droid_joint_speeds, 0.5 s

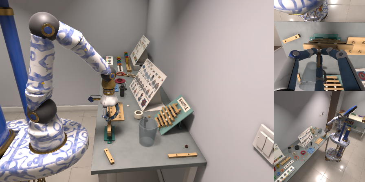R joints 20 6 46 134 -7 42 -29, 336 122 135, 0 -1 -100, 49 87 -1, 13, tips 0 -16 145, 11 7 144, -11 7 144. Torso joints 572. Base. Camera 340 -676 701, 15 88 -45, 99 -14 5

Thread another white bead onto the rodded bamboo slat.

[-0.08, 0.14, -0.05, 0.04, -0.19, -0.13, 0.18, 0.90, 0.000, -0.012, 0.004, 0.012, 0.010, 0.006, -0.012, 0.007, 0.006, 0.000, 0.000, 0.000, 0.000]
